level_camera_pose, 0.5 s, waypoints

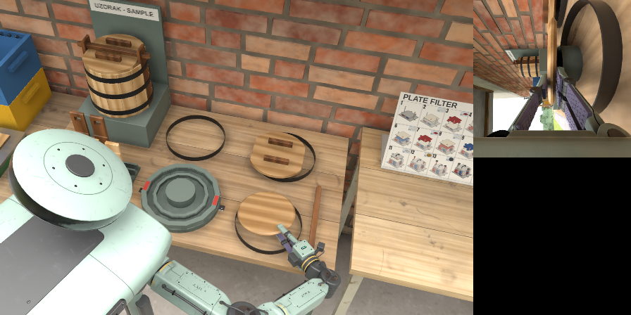R 197 1362 863, -52 11 85, 5 99 -10, 14. Base. Camera 1423, 2 75 66, 100 -3 0
R549840466448511585505599490014 B500500500

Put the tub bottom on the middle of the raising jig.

R549832466448510585505600492000
